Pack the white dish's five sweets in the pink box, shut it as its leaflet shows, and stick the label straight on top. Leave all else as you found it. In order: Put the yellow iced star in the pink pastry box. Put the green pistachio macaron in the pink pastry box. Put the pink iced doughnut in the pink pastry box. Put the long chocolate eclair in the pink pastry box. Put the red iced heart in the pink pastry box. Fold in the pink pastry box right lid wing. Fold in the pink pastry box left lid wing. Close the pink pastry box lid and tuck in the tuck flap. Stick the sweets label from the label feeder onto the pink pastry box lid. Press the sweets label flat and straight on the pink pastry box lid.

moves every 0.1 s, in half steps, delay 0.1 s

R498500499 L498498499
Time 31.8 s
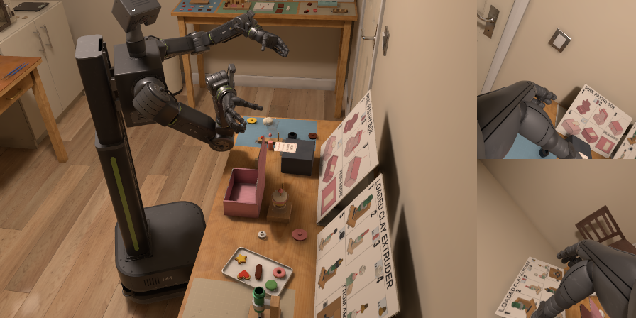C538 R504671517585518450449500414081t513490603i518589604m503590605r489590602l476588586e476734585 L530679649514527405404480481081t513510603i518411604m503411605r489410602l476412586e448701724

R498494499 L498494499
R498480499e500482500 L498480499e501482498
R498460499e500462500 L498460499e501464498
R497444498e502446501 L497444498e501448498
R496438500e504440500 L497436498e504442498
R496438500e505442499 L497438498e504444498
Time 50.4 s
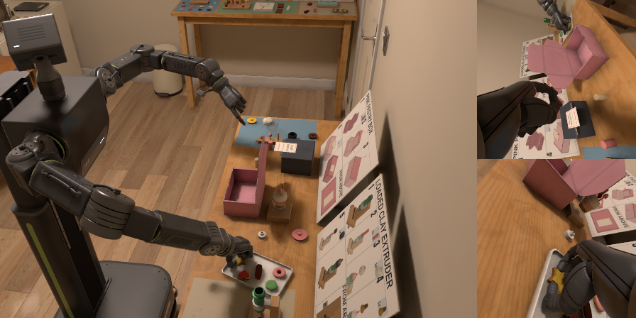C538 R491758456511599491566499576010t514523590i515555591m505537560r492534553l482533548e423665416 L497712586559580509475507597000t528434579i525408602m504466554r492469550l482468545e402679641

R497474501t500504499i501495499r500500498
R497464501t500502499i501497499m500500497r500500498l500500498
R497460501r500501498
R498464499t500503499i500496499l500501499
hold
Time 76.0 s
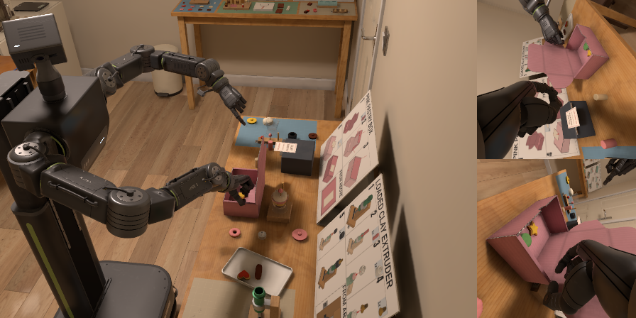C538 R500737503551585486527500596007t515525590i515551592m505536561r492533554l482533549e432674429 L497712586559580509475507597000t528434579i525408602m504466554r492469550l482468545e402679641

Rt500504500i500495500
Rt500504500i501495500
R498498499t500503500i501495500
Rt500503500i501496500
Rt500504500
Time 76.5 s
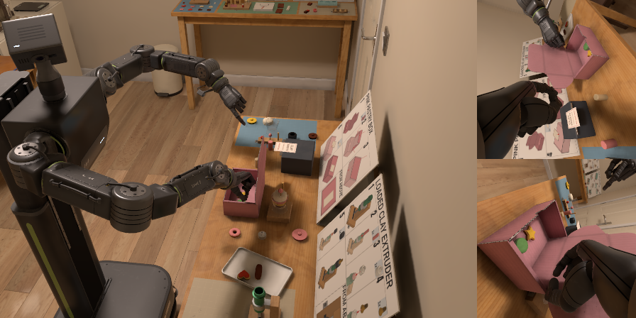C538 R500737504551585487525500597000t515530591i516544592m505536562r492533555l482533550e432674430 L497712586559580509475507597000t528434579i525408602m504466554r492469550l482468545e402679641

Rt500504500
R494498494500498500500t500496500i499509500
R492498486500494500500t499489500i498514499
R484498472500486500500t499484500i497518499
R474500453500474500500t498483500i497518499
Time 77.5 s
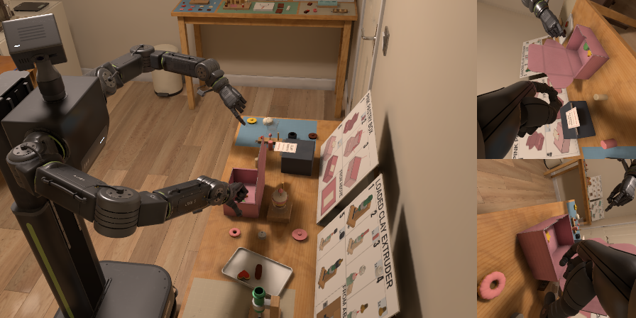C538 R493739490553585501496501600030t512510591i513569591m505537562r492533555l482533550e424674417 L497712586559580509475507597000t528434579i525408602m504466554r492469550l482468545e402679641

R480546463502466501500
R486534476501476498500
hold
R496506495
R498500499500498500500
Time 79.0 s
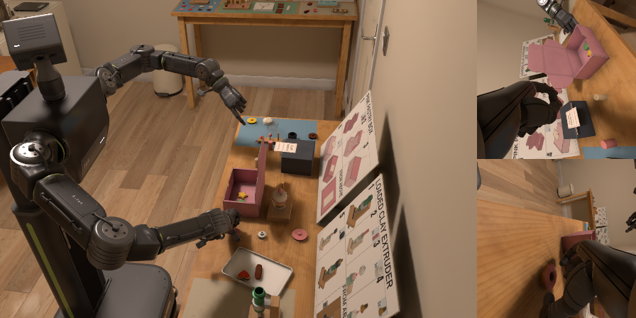C538 R489758485552585513477500597031t513510591i513569591m505537562r492533555l482533550e420690416 L497712586559580509475507597000t528434579i525408602m504466554r492469550l482468545e402679641

hold
R498504499t500500499
hold
Rt501500500
Rt501500500
Rt502505500i501495501
hold
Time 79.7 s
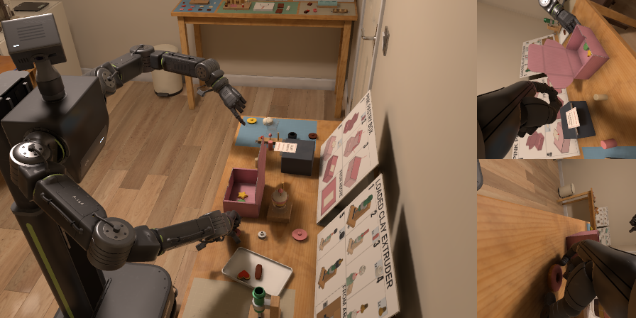C538 R489758485552585512476500597030t512510591i513569591m505537562r492533555l482533550e420691417 L497712586559580509475507597000t528434579i525408602m504466554r492469550l482468545e402679641

hold
Rt501504500i501495500
Ri501495500
hold
Rt501502500i501495500
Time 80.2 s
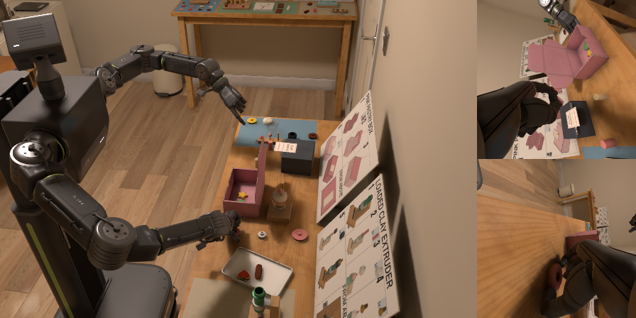C538 R489758485552585512476500597021t513516591i514563591m505537562r492533555l482533550e420691417 L497712586559580509475507597000t528434579i525408602m504466554r492469550l482468545e402679641

hold
Rt500499500i500495500
Ri500498500
Rt500503499i500496499m500500498r500501498l500500498
Rt501506499i501494499m500500497r500500497
R498500496l501500498
R498494496t501507499i501493499m500500497r500500498l501500498
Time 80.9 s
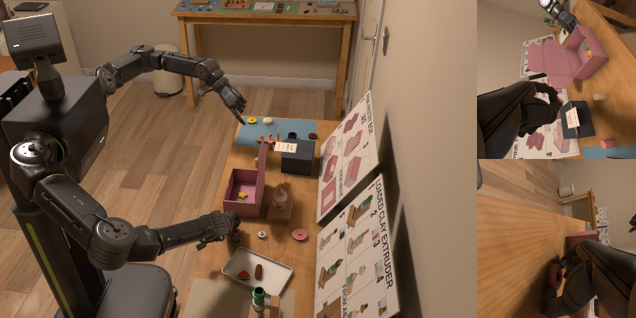C538 R490759485552585512476500597020t513517590i514561591m505537560r492534553l482533548e420691417 L497712586559580509475507597000t528434579i525408602m504466554r492469550l482468545e402679641

R498484496m500500497r500500498
R499474497i501493498r500500498l500500498
R498466499500500500500t501504499i501495499m500500497r500500498l500500498
R497460501t500502499i500497499r500500498
R498464499m500501498r500501499l500501499
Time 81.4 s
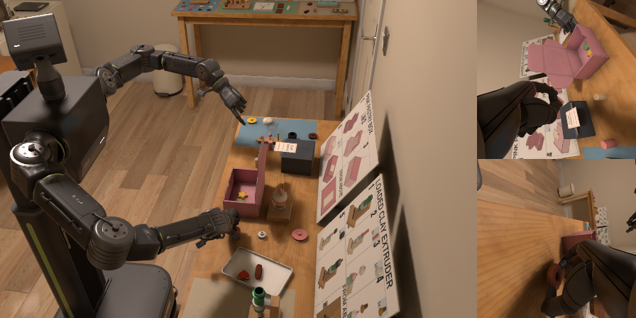C538 R489754485552585512477500597019t514517591i514561591m505537556r492533550l482533545e420688415 L497712586559580509475507597000t528434579i525408602m504466554r492469550l482468545e402679641

hold
Rm500500501r500502500
hold
hold
R503478511
R510456527500502500500e521472515
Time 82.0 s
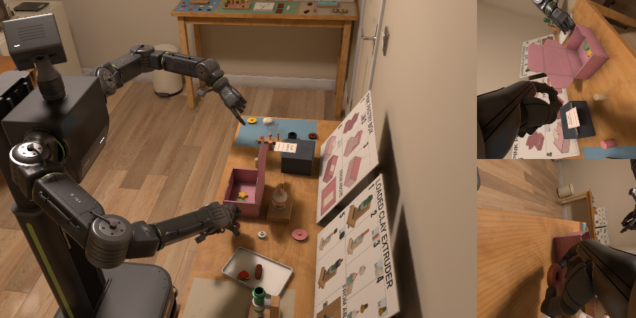C538 R490751485551585512477500597019t514517590i514561591m505537556r492535550l482534545e420686415 L497712586559580509475507597000t528434579i525408602m504466554r492469550l482468545e402679641

R520436549500504500500e532456525
R527432564500506500500e543450541
R535442583500506500500
R541458593
R542478596500506500500
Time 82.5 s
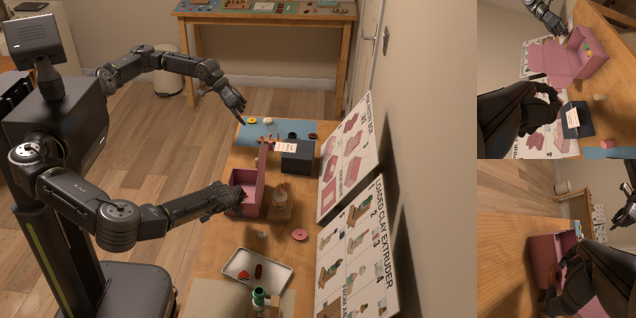C538 R495739497552585510480500598019t514517590i514561591m505537556r492535550l482534545e429677424 L497712586559580509475507597000t528434579i525408602m504466554r492469550l482468545e402679641

R540494590t500503500i501495499
R531514574501504498500t500504499m500500499
R522534557i501494498r500500499l500501499e524526567
R516556540501504498500t500506499i501494498m500500498r500501498
R512572528t500506498i501493497
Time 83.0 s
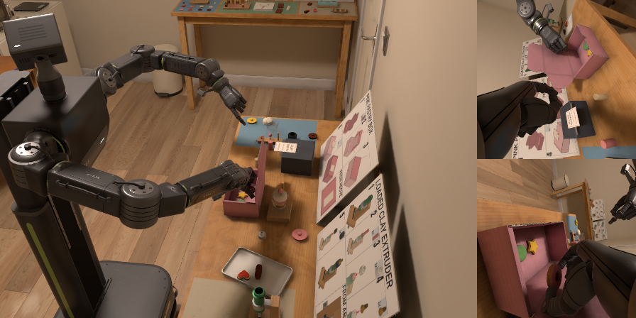C538 R503741514551585509482500598019t514517591i514561591m505537555r492535549l482535544e436681440 L497712586559580509475507597000t528434579i525408602m504466554r492469550l482468545e402679641

R507578516t500507498i501493498m500501498l500500499
R500572507i501492498
R497560501r499500499
R497542498
R497524498t500505499i501494498
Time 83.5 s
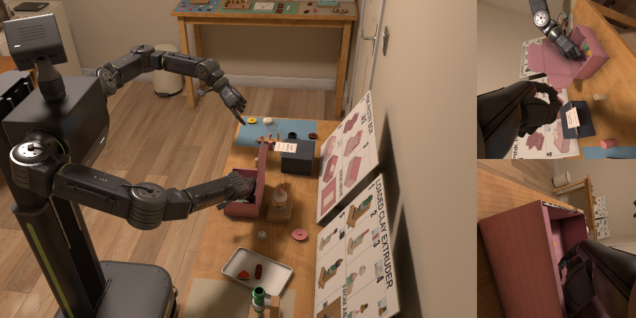C538 R505755517552585509483500599019t513517590i514560592m505538553r492536548l482535543e435690446 L497712586559580509475507597000t528434579i525408602m504466554r492469550l482468545e402679641

Rt500503499i500496499m500500501
R497502498m500499502r500499501l501500501
Rr500499502
Rm500499502l501499502
hold
Rt500502499i500498499l500500501
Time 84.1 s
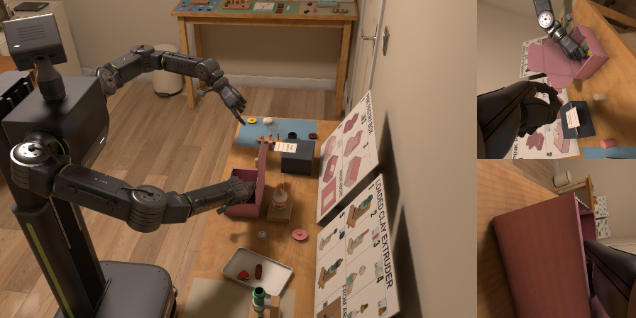C538 R505758517552585508484500599019t513517591i514561592m505537556r491535549l482534545e435692447 L497712586559580509475507597000t528434579i525408602m504466554r492469550l482468545e402679641

Rt500500501i500499500m500500499r500500499l500501499
Rt500499500i500501500
Rt500498500i500502500
R498500499t500497500i500502500
Rt500497500i500503500
Rt499494500i499506500m500500503r500500502l500500501
Ri499507500m500500505l500498504
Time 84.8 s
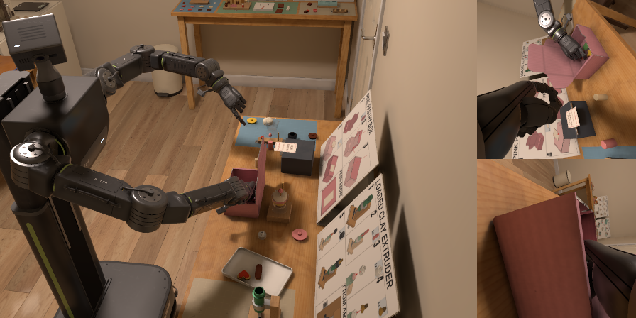C538 R505758517552585508484500599024t513514591i514563591m505537555r491535548l482535544e435692447 L497712586559580509475507597000t528434579i525408602m504466554r492469550l482468545e402679641

Rt499496499m500500505r500499505
Rm500500505l500500503
Rr500499505l501500503
R498498499t501503500i500497500r500500502e492522502
Rt501506499i501494499m500500498r500500499l501500500e485540503
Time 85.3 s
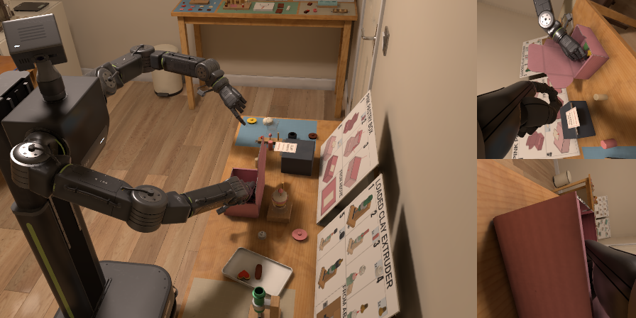C538 R505758517552585508483500599030t512510591i513569591m505536562r491534555l482533549e434693447 L497712586559580509475507597000t528434579i525408602m504466554r492469550l482468545e402679641

Rt501508499i501492499l500500498e479552504
Rt501499500i500501500m500500501r500500501l500500501e477554508
Rl500500501e477554512
R498488499i499504501
R498476499t500498500l500500501
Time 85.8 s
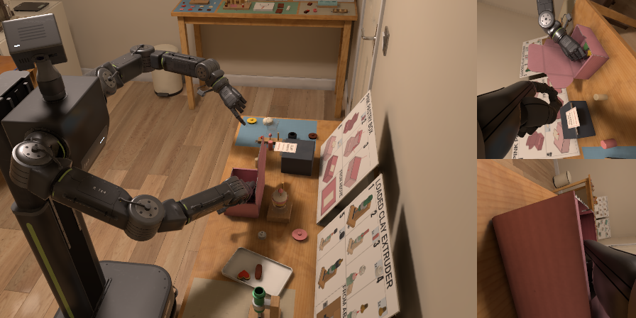C538 R505758517552585509483500599027t513512590i513567591m505536562r491534555l482533550e430704448 L497712586559580509475507597000t528434579i525408602m504466554r492469550l482468545e402679641

R496458500
R489446498
R476442502503508502500
R458446505505516503500
R443450506508522507500
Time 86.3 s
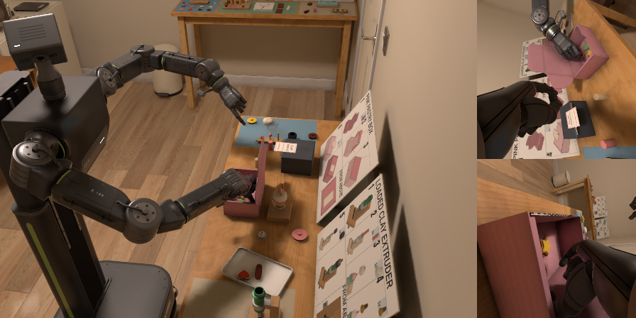C538 R503748518552585508486500599028t513511590i513567591m505536562r491534556l482533550e430700442 L497712586559580509475507597000t528434579i525408602m504466554r492469550l482468545e402679641

R438452503509526508500
R446462497509524508500
R462474490508522507500
R474484480508524507500
R482488471509528508500
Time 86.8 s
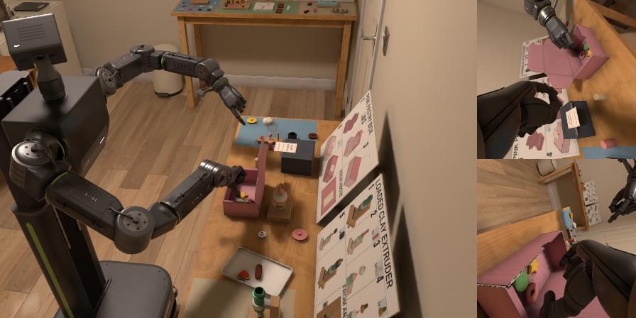C538 R492740517549587504504494600028t513511590i513567591m505536562r491534556l482533550e427699433 L497712586559580509475507597000t528434579i525408602m504466554r492469550l482468545e402679641

R488490461511534509500
R492492449512538511500
R496496440514542512500
R499498435514544512500
R500500433514544512500
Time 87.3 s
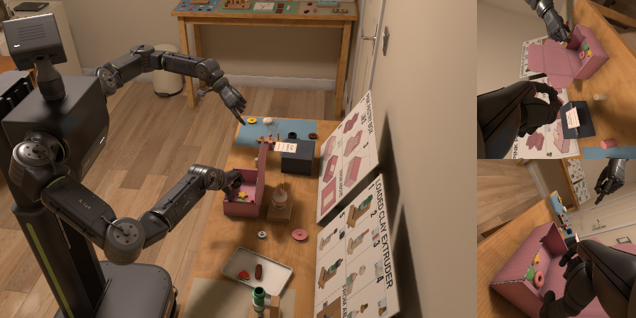C538 R490739507542591499532487594028t513511590i513567591m505536562r491534556l482533550e421702425 L497712586559580509475507597000t528434579i525408602m504466554r492469550l482468545e402679641

R502500432514544512500
R504500433515544511500
R507502432514544512500
R509504433512544511500
R513504434512542511500
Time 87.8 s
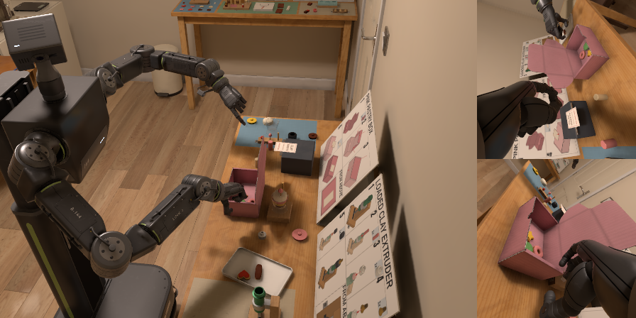C538 R491739493532595496562482577028t513511590i513567591m505536562r491534556l482533550e414705419 L497712586559580509475507597000t528434579i525408602m504466554r492469550l482468545e402679641

R515506435512544511500
R517506436515544511500
R518508434514544512500
R519508435515544511500
R519508435512544511500
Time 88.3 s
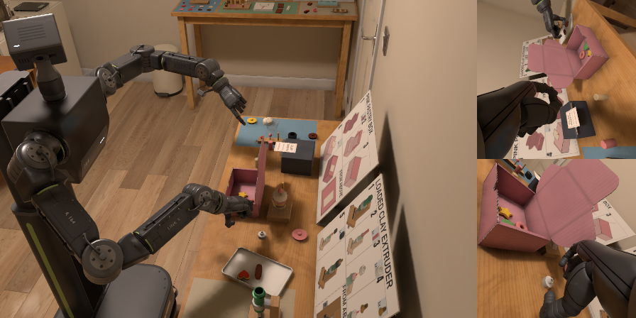C538 R495741479522598497585482550028t513511590i513567591m505536562r491534556l482533550e410708417 L497712586559580509475507597000t528434579i525408602m504466554r492469550l482468545e402679641

R518510437512544511500
R519508435512544511500
R519508435512544511500
R519510435512544511500
R521508436512542511500
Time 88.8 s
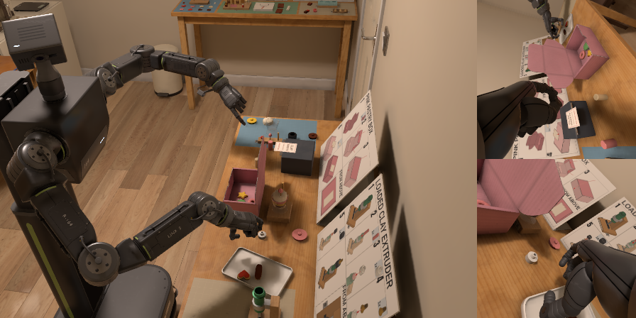C538 R499743465512599501598488518028t513511590i513567591m505536562r491534556l482533550e409709417 L497712586559580509475507597000t528434579i525408602m504466554r492469550l482468545e402679641

R521510436515542511500
R519508435515544511500
R517508438513542510500e512488500
R517508443510538510500e513484501
R513506454507530508500
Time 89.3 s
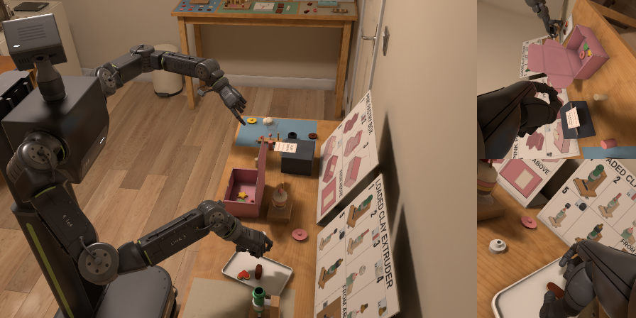C538 R504746452505599509599496486028t513511590i513567591m505536562r491534556l482533550e410707417 L497712586559580509475507597000t528434579i525408602m504466554r492469550l482468545e402679641

R509502468506522506500
R504500481
hold
R498500496500502500500
hold
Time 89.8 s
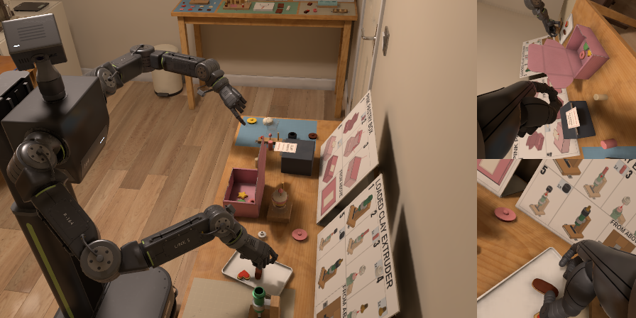C538 R505746446503599512596500473028t513511590i513567591m505536562r491534556l482533550e411707418 L497712586559580509475507597000t528434579i525408602m504466554r492469550l482468545e402679641

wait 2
R500500500493494500500t500504500i500496500
R500500500486488501500i500495500
R500502500478478501500i501495500
R499502502474472501500t501503500i501496500
R499504502469468501500
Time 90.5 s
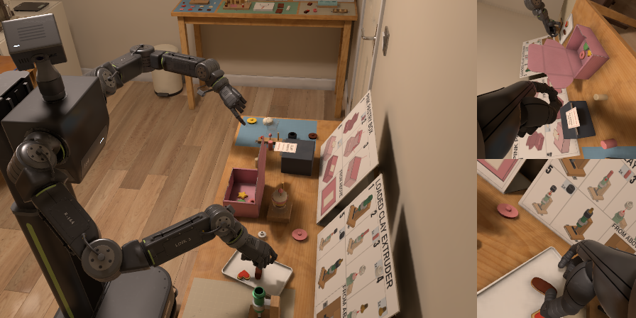C538 R505747446502600503598499481022t513515590i514562591m505536562r491534556l482533550e412706418 L497712586559580509475507597000t528434579i525408602m504466554r492469550l482468545e402679641

R499504502467466502500
R499506502467468502500t500501500
R499506502468470503500i500497499m500500499r500500499l501500499
R499508502476476502500t500499500i499500500m499500500r501500500l501500500
R499512502483482502500t500501500i500499500m499500500r501500500
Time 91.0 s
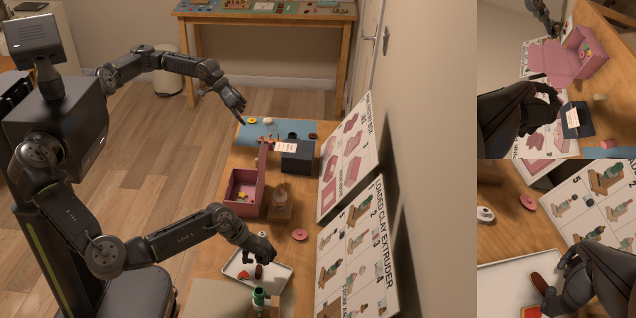C538 R506748446502598479600499506018t514517590i514559591m505536562r491534555l482533550e414704419 L497712586559580509475507597000t528434579i525408602m504466554r492469550l482468545e402679641

R500522500i500501500m500500501r500500501
R499534497i500501500r499500500
R501538498
R505536499500500500500
R513528501
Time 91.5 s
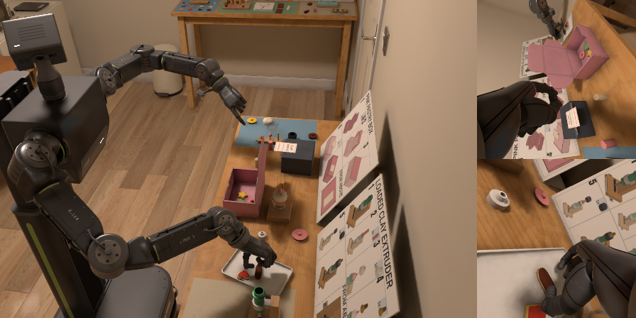C538 R506754446503597474599500512018t514518590i514560591m505536563r491534556l482533550e415706421 L497712586559580509475507597000t528434579i525408602m504466554r492469550l482468545e402679641

R520522502
R517512503
R509506501
hold
hold
